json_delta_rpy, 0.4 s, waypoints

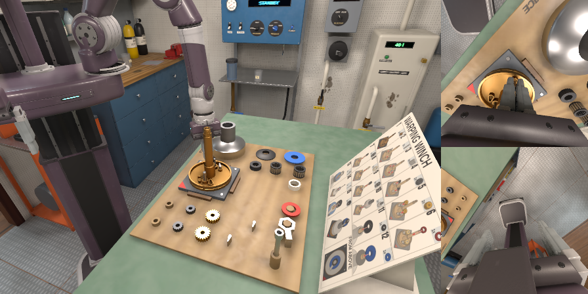R 343 -67 292, 0 0 -100, 0 -100 0, 94. L 271 414 73, 14 -4 -99, 22 98 0, 7. Base. Camera 910 112 548, -74 41 -53, 50 87 -3

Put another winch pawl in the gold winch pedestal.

{"right": {"position": {"x": 0.7, "y": 0.2, "z": -0.2}}, "left": {"position": {"x": 0.4, "y": 1.0, "z": -6.6}, "grip": 0.00}, "base": {"forward": 0.1, "left": 0.0, "turn_left": 0.0}}
